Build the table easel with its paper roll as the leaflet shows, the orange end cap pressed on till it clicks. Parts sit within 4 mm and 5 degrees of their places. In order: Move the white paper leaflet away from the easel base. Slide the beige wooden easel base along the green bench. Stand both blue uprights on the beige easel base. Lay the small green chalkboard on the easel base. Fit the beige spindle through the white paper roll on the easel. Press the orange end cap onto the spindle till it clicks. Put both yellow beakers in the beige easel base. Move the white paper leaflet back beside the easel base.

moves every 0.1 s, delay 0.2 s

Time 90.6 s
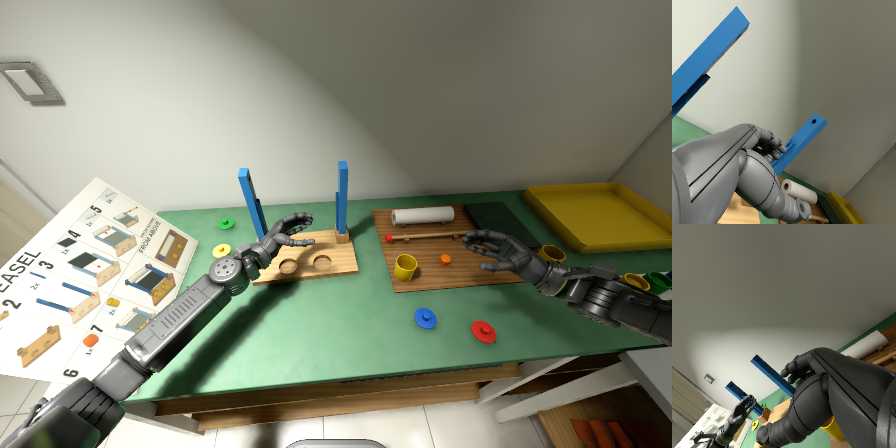C545 R570598327400500502502500600062t513502604i518577606m503577606r490577602l477577591e629560242 L483610352599501513513509401062t513498604i517423605m503424606r490423602l477422590e404613259 E500545

L436484470497505499500
L435485472497506499500
L434484472498505499500
L435485474498505500500e485486466
L438486475498505500500e490490470
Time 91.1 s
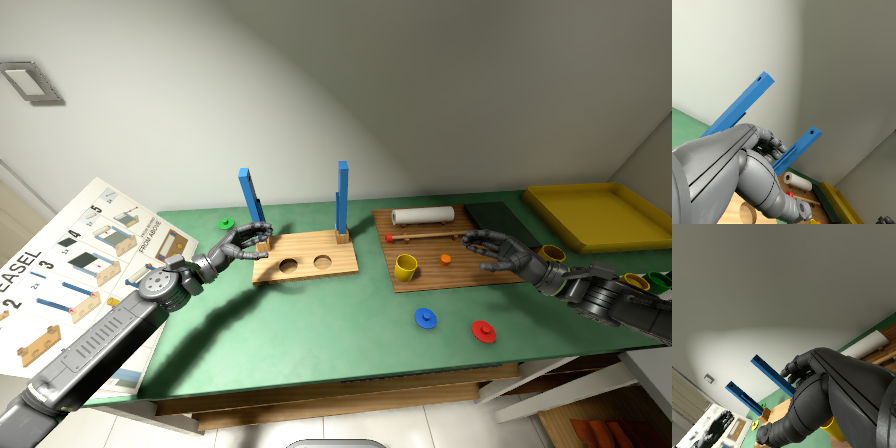C545 R570598327400500502502500600062t513502604i518577606m503577606r490577602l477577591e629560242 L460603338600501507507504400062t513498604i517423605m503424606r490423602l477422590e390605243 E500545

L447488478498504500500e494492476
L457490482498503499500e497495482
L472493488499502499500e500498489
hold
hold
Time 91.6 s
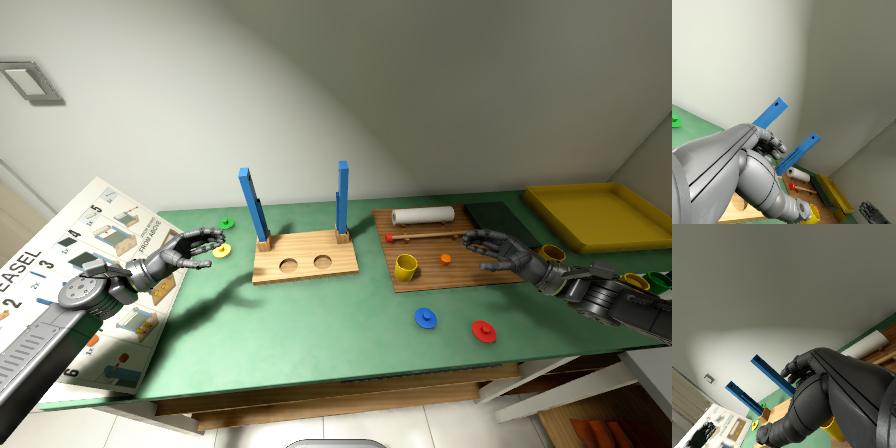C545 R570597327400500502502500600062t513502604i518577606m503577606r490577602l477577591e629560243 L437598329600501501501501400062t513498604i517423605m503424606r490423602l477422590e385600231 E500545

hold
hold
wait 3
L500501500
hold
hold
